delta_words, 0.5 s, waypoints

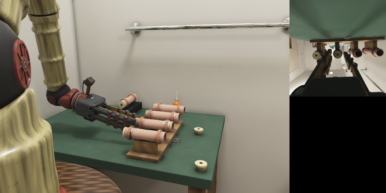R -45 270 725, 91 24 -35, 36 0 93, 44. Camera 336, -1 26 97, 100 2 0

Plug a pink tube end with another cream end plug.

R left 117 up 17 away 124 tipaway 11 tipleft 29
